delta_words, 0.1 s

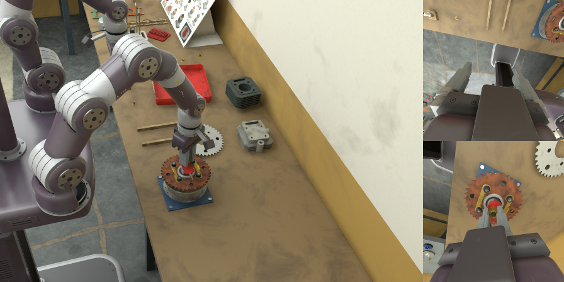R 14 1056 1014, 0 100 0, 61 0 79, 18. L -212 892 1214, 0 100 0, 32 0 -95, 94. Base. Camera 1199, 6 69 72, 100 -9 0

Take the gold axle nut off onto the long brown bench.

R up 3 near 1 ccw 15 close 18 L right 0 tipaway 0 B500500500
